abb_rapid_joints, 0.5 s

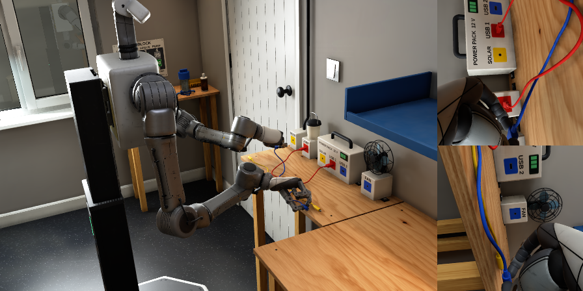R joints -4 14 -27 100 -61 -68 33, 525 -335 21, 21 -77 -61, 95 1 31, 0, tips 18 40 122, 20 62 124, 7 49 68, -11 47 61. L joints 32 22 -61 98 -20 -77 16, 648 96 70, 49 59 -64, -77 64 0, 4, tips 17 -37 122, 18 -66 124, 7 -48 71, -11 -45 63. Torso joints 783. Camera -212 -1528 845, 32 87 -38, 93 -37 -7
T_ROB_R: MoveAbsJ [-4.3,13.8,-27.1,99.7,-61.1,-67.5,33.3], vmax, fine, tool0;
T_ROB_R: g_MoveTo 0.0;
T_ROB_R: Set_thumb [17.9,40.1,122.2];
T_ROB_R: Set_index [19.6,62.3,123.6];
T_ROB_R: Set_middle [6.9,48.7,67.8];
T_ROB_R: Set_ring [-10.9,47.0,60.7];
T_ROB_L: MoveAbsJ [31.6,22.0,-60.9,98.2,-19.9,-77.5,16.4], vmax, fine, tool0;
T_ROB_L: g_MoveTo 3.8;
T_ROB_L: Set_thumb [17.5,-37.1,122.2];
T_ROB_L: Set_index [18.2,-66.5,124.4];
T_ROB_L: Set_middle [7.3,-47.8,71.1];
T_ROB_L: Set_ring [-10.6,-45.4,63.2];
Set_torso [783.1];

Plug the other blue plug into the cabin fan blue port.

T_ROB_R: MoveAbsJ [-4.4,13.7,-27.1,99.2,-61.3,-67.4,33.8], vmax, fine, tool0;
T_ROB_R: Set_thumb [18.0,43.1,121.2];
T_ROB_R: Set_index [19.6,59.3,122.6];
T_ROB_R: Set_middle [6.9,47.7,69.8];
T_ROB_R: Set_ring [-10.9,45.7,62.2];
T_ROB_L: MoveAbsJ [31.6,22.0,-60.7,98.5,-19.8,-77.2,16.5], vmax, fine, tool0;
T_ROB_L: g_MoveTo 0.0;
T_ROB_L: Set_thumb [17.4,-41.0,121.2];
T_ROB_L: Set_index [18.5,-61.7,122.5];
T_ROB_L: Set_middle [7.3,-47.8,70.3];
